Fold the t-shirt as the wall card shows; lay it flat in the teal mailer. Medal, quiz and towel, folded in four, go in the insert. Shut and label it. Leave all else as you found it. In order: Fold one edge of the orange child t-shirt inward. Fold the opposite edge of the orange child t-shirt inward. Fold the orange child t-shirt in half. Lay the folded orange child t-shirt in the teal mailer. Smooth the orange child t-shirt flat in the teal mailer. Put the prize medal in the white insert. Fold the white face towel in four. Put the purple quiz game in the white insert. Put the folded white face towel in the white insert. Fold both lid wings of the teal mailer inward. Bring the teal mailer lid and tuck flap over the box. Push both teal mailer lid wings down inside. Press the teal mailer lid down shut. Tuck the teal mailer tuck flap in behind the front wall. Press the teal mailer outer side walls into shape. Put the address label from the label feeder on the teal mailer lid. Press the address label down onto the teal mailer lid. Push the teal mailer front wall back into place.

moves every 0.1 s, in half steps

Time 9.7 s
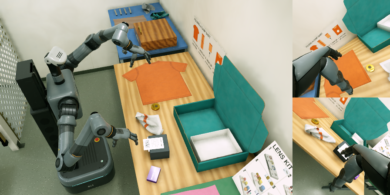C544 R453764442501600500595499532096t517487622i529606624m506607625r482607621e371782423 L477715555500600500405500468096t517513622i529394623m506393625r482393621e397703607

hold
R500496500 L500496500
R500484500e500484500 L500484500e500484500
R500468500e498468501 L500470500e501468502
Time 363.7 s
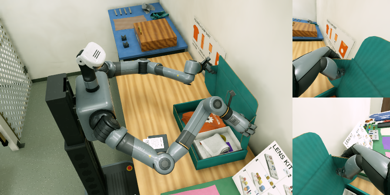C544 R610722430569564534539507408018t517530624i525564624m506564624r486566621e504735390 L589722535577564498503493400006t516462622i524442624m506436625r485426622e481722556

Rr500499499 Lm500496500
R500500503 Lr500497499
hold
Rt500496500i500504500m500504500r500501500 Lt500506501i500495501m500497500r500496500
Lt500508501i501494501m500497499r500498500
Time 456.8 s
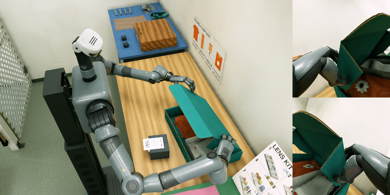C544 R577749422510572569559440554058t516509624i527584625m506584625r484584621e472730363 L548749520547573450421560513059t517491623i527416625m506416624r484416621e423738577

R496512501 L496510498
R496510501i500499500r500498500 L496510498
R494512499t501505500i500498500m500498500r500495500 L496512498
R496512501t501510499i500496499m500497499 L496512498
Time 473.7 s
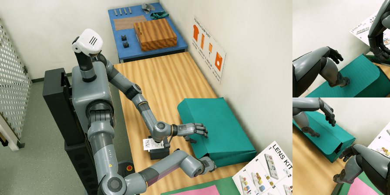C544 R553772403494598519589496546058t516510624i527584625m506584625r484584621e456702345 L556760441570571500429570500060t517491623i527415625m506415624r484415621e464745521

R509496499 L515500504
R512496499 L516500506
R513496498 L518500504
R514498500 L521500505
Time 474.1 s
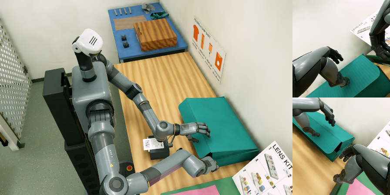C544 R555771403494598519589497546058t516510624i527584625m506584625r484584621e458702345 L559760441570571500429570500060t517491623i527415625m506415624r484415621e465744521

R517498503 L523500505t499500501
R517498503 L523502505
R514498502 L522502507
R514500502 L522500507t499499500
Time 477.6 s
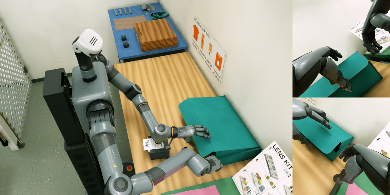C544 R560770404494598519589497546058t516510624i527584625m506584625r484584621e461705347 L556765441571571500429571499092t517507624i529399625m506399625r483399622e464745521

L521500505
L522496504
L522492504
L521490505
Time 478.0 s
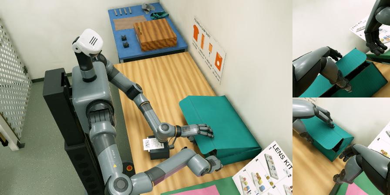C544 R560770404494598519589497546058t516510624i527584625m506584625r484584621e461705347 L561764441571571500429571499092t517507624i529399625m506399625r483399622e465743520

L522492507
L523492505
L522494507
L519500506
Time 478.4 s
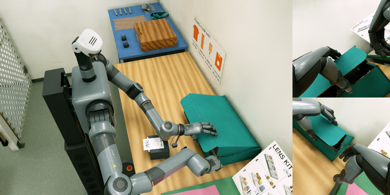C544 R559770404494598519589496546058t516510624i527584625m506584625r484584621e461705347 L565762442571571500429571499095t517510623i529398624m506398625r483399621e467742520

L518502504
L515502504t501496501m500501500
L510504503501500502500t501495502i500504501
L507504503t501494502
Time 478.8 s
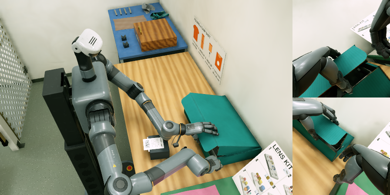C544 R559770404494598519589496546058t516510624i527584625m506584625r484584621e461705347 L567762443571570500430571500096t517512622i529397624m506398624r483399622e468741520

Lt500493502m500502500
Li499508502m500504501r500504500
Lt500484504i499512503m500507501r500506500
L502504503t500481504i499515503m500508501
L498504501t500479504i499515503r500502500
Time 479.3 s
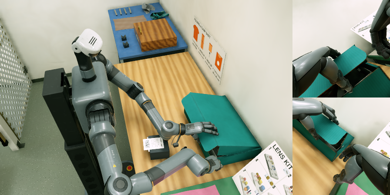C544 R560770404494598519589496546058t516510624i527584625m506584625r484584621e461705347 L567762443572570500430572500095t517508623i529397624m506398625r483401621e468741520

L493500500501498504500t500482504i499515503
L484496499t500485503m500509501r500504501
L479494498t499488502i499516503
L476492497t499486502i499518503m500510500r500505501
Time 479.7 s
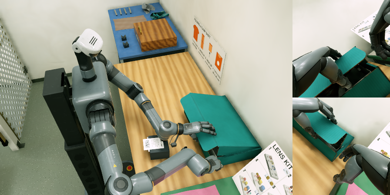C544 R560770404494598519589497546058t516510624i527584625m506584625r484584621e461705347 L563760442571571500430571499083t517501625i528401625m506402625r483404622e467742520

L476490497t500478502i499520503m500510500r500503500e497502507
L478488496m500508500r500502500
L480486497501500502500t500480500i499520499m500510499r500502500
L483486497t499488500i499515499r500502500
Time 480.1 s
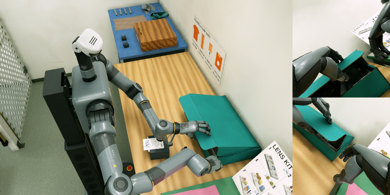C544 R560770404494598519589497546058t516510624i527584625m506584625r484584621e461705347 L558757442571571501429571499048t517481627i527419627m506414625r483407622e466743522

L488484496t499498499i500509498m500502500
L492482499t499498497i500506498m500505500
L494486499t501497496i500503498
L496490501t500518498i501485500m500494500r500502499
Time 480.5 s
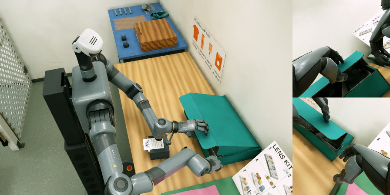C544 R560770404494598519589497546058t516510624i527584625m506584625r484584621e461705347 L557754441570571501429570499039t517478624i526425624m506419624r483408622e465743522

L497494500t500523499i502482500m500489500r500500499
Lm500491500
Lt500507500
hold
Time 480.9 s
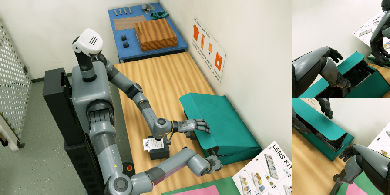C544 R560770404494598519589497546058t516510624i527584625m506584625r484584621e461705347 L556754441570571501429570499075t516499624i528408624m506408624r483408621e465744522

L497496500
L492488499
L486482498
L489478498
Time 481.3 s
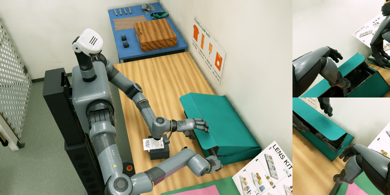C544 R560770404494598519589497546058t516510624i527584625m506584625r484584621e461705347 L554751441570571501429570499074t516499624i528408624m506408624r483408621e465744522

L494476499
L500474500499502498500
L503476500
L503486500
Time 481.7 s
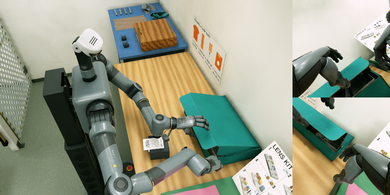C544 R560770404494598519589497546058t516510624i527584625m506584625r484584621e461705347 L555746441571571500429571499074t516499624i528408624m506408624r483408621e465743522

hold
hold
L503502500
L507502503
L512504504502498499500
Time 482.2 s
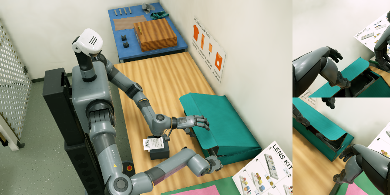C544 R560770404494598519589497546058t516510624i527584625m506584625r484584621e461705347 L555746441571571500429571499074t516499624i528408624m506408624r483408621e466743522

L515508504
L514512502
L512514504
L512516504
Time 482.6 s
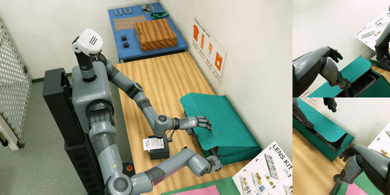C544 R560770404494598519589497546058t516510624i527584625m506584625r484584621e461705347 L558748441571571501429571499075t517499624i528408624m506408624r483408621e466743521

L512518504t500499499
L512520504
L512520504
L513520505
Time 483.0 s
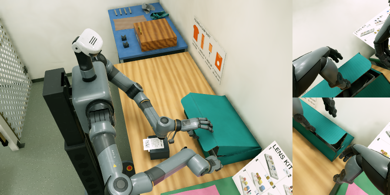C544 R560770404494598519589496546058t516510624i527584625m506584625r484584621e461705347 L561752442571571501429571499075t517499623i528408624m506408624r483408621e466742521

L515520504
L516518506
L518516504t500498501e508492501
L518516504
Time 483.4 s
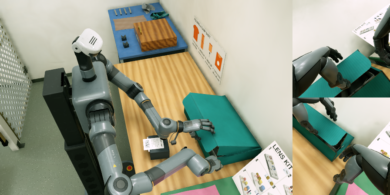C544 R560770404494598519589496546058t516510624i527584625m506584625r484584621e461705347 L564756443571571501429571499075t517499623i528408624m506408624r483408621e467742521

L519516506
L521516505
L523514505
L523512505
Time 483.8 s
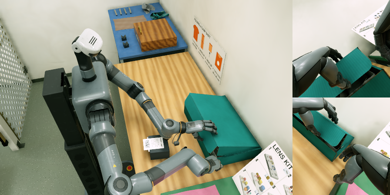C544 R560770404494598519589496546058t516510624i527584625m506584625r484584621e461705347 L568759444571571501429571499076t517500623i528408624m506408624r483408621e468740520

L522510507t500496500
L521508505t500495500e512488499
L521508505e516484501
L516506506t500494501e514484502
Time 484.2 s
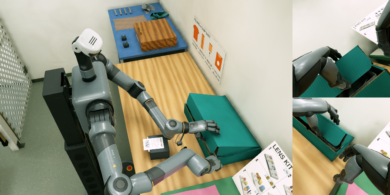C544 R559770404494598519589496546058t516510624i527584625m506584625r484584621e461705347 L571760444571571501429571499076t517501623i528408624m506408624r483408621e471738519

L512504504e512488504
Lt500494501e507492503
Lt500493501
hold
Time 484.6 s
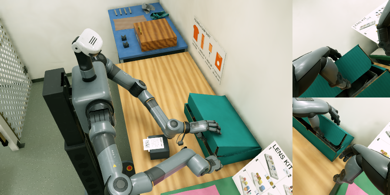C544 R560770404494598519589496546058t516510624i527584625m506584625r484584621e461705347 L572760445571571501429571499076t517500623i528408624m506408624r483408621e472737520

hold
L504504502t501493501
Lt500496500i500502500r500503500
L504508502t500494501i500504501m500502500r501507500
L504510502t500493501i500505501
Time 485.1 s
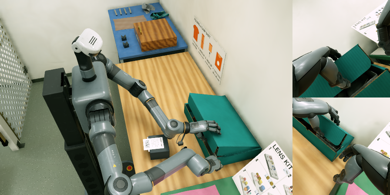C544 R560770404494598519589496546058t516510624i527584625m506584625r484584621e461705347 L572761445571571501429571499073t517499624i528410625m506409624r484411621e472737520

L502512503
L502514503
L502516503
L502514503t500494500
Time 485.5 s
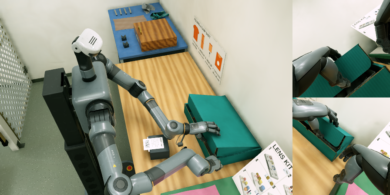C544 R560770404494598519589496546058t516510624i527584625m506584625r484584621e461705347 L572763445571571501429571499071t517498624i527411625m506410625r484415621e471737519

L501514502
L500516503
L498514501
L497512502r500501500
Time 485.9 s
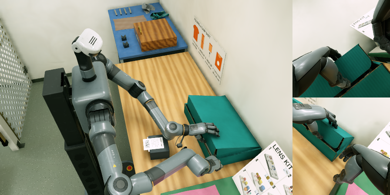C544 R560770404494598519589496546058t516510624i527584625m506584625r484584621e461705347 L571765445571570501430571499072t517498624i527410625m506410625r484414621e471738519

L496512501
L494510502
L494508502
L493508500
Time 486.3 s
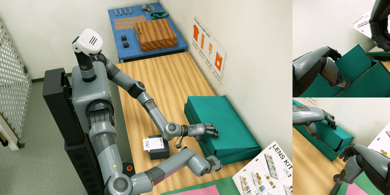C544 R560770404494598519589497546058t516510624i527584625m506584625r484584621e461705347 L570767445571570501430571499070t517496624i528409625m506410625r484414621e470739519

L493506500
hold
hold
L498504501t499496500i500507500m500503500
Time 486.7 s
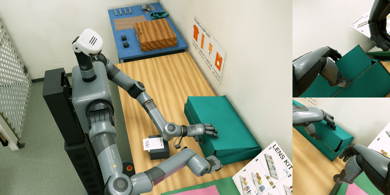C544 R560770404494598519589496546058t516510624i527584625m506584625r484584621e461705347 L569767445571570501430571499069t517495624i528409625m506410625r484414621e470739520

hold
hold
hold
L498504501500500503500r500502500
L498504501499500506500t499497500i500504500
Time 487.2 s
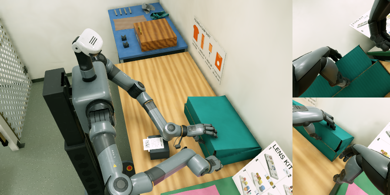C544 R560770404494598519589497546058t516510624i527584625m506584625r484584621e461705347 L569767445570571501429570499067t517494624i527411625m506411625r484415621e470739520

L496504501500502507500t500499500i500501500m500501500r500501500
L493504500501502512500t500501500i500499500m500499500r500499500
L492504499500500514500t500502500m500499500r500499500
L492506499500500517500i500502500m500501500
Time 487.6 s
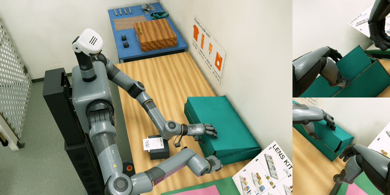C544 R560770404494598519589497546058t516510624i527584625m506584625r484584621e461705347 L568768445565576501424565500069t517494624i528408625m506409625r484413621e469740520

L493504500500500517500t501502500i500501500m500501500
L492504499500500517500t501504500i500499500m500498500r500498500
L492506499499500516500t500504500i500498501m500497500r500496500
L494506499499500513500
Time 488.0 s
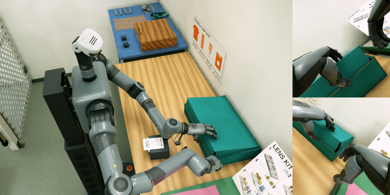C544 R560770404494598519589497546058t516510624i527584625m506584625r484584621e461705347 L567768445557582500418557499075t517497624i528406624m506406625r484411621e469740520

L496510498500500510500t500502500i500500501m500499500r500498500
L496514498500500507500
L497514500500500507500e503498500
L497514500i500502500e507494503
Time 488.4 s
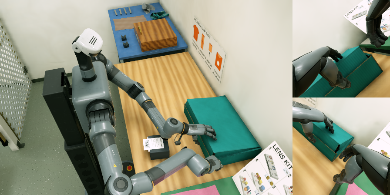C544 R560770404494598519589497546058t516510624i527584625m506584625r484584621e461705347 L565771444551586500414551499080t517500624i528403625m506404624r483408621e469740519

L499512498501500504500i500503500e507494503
L499514498m500501500r500501500e506494501
L499512498501500504500m500502500e504494502
L497514500i500503500e504496502
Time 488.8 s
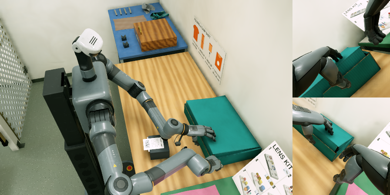C544 R560770404494598519589497546058t516510624i527584625m506584625r484584621e461705347 L565773444549587500413549499079t517500624i528404625m506404624r483409621e470739520

L497514500501502504500i500503500e502498503
L498512501i500503500e501498502
L498510501500500503500m500502501
L497512500500500503500i500503501
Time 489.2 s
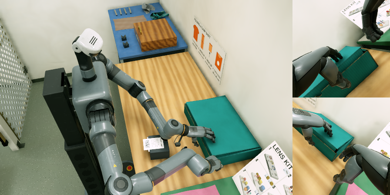C544 R560770404494598519589497546058t516510624i527584625m506584625r484584621e461705347 L565775444547588500412547500079t517500624i528405625m506404625r483409621e470738520

L499512498500500503500
L500512500500500503500m500503500
L500508500
L500506500
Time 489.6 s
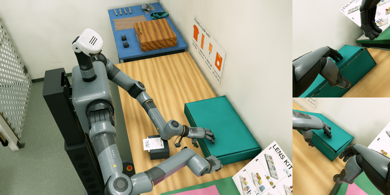C544 R560770404494598519589497546058t516510624i527584625m506584625r484584621e461705347 L564777444546589500411546499078t517500624i528406625m506405625r483409621e470739519

Li500501500
hold
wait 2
L499504498i500501500
L499506498i500499500
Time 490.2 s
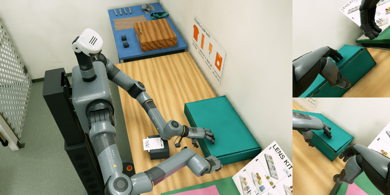C544 R560770404494598519589497546058t516510624i527584625m506584625r484584621e461705347 L564778444546589500411546499078t517500624i528406625m506405625r483409621e470739519

L499508498500500503500e506494501
Le510490503
L500506500m500502499
L500508500e508492501
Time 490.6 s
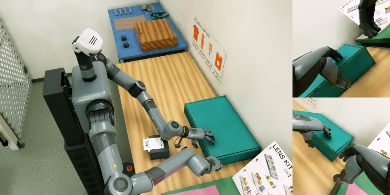C544 R560770404494598519589497546058t516510624i527584625m506584625r484584621e461705347 L564779444545589500411545499078t517500624i528405625m506405625r483409621e471738519

L500508500
hold
L500504500501500502500m500502501
hold
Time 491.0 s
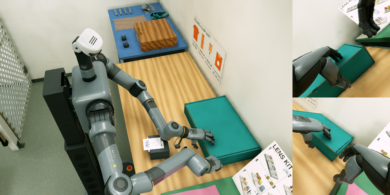C544 R560770404494598519589497546058t516510624i527584625m506584625r484584621e461705347 L564780444545589500411545499079t517500624i528405625m506405624r483409621e472737520

Lm500503501
hold
L501498502
L496490505
L492484513i500501500
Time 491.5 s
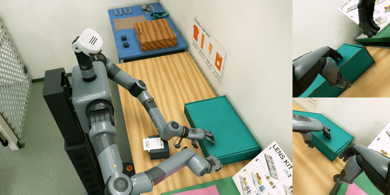C544 R560770404494598519589497546058t516510624i527584625m506584625r484584621e461705347 L564779444545589501411545500077t517500624i528405625m506407625r483409621e472737520

L485484523497498500500t500501500m500499500r500496500
L477486533497494500500m500498500
L473490548497492502500
L470494555495490503500t500501500
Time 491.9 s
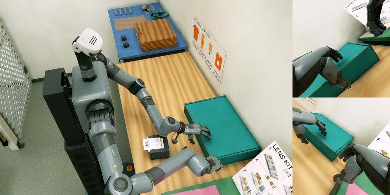C544 R560770404494598519589497546058t516510624i527584625m506584625r484584621e461705347 L559776452544590500410544495078t517501624i528406625m506406625r483406621e469740528

L471498560493488505500i500499500e479514549
L472500557495488503500e481510545
L476504549498490504500
L482504537498492504500
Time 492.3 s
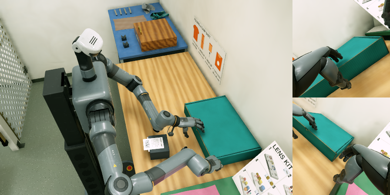C544 R560770404494598519589497546058t516510624i527584625m506584625r484584621e461705347 L553776464542591500410541486080t517502624i528405625m506406625r483405621e464742538

L487506524497494502500
L492504513
hold
L501500502
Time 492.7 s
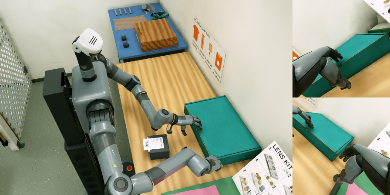C544 R560770404494598519589497546058t516510624i527584625m506584625r484584621e461705347 L551777467541591500410540483080t517502624i528405625m506406625r483405621e462744541

hold
hold
L500502500501498504500t500496500i500503500m500505500r500505500
L500504500500498507500t500493500i499506500m500507500r501508500
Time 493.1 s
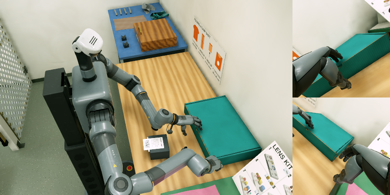C544 R560770404494598519589497546058t516510624i527584625m506584625r484584621e461705347 L551777467540592500410539483078t517501624i528406625m506407625r483407621e462744540

L493502497500500507500t500489500i499510500m500511500r501511500
L485500496499500506500t500490500i499510500m500505500r500505500
L479498495498500504500t500497500i500503500m500505500r500505500
L478500496500500503500t500497500i500504500m500505500r500504500
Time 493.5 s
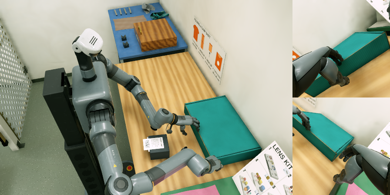C544 R560770404494598519589497546058t516510624i527584625m506584625r484584621e461705347 L548778467536593500408535482058t517490624i527416625m506415625r484416621e461744540

L477498495t500497500i500504500
L477498495501500502500
L477498495t500497500i500501500m500502500e496502505
L477500495t500491499i500504499m500504499e496502505
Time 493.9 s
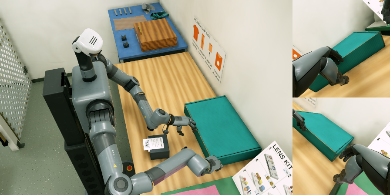C544 R560770404494598519589497546058t516510624i527584625m506584625r484584621e461705347 L544777465535594500408534482052t517487624i527420625m506419625r484419621e460745541

L475500496t499500500i500500499m500501500e493504505
L475500496t500502500i500499500m500499500
L477500495t500504500
L477500495
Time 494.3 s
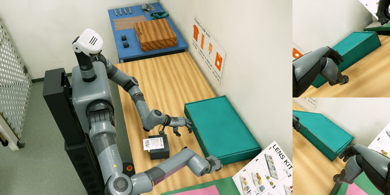C544 R560770404494598519589497546058t516510624i527584625m506584625r484584621e461705347 L539777464535594500408534483049t517486624i527420625m506420625r484419621e458746541

L479500495
L482500496
L486500498
L492500499
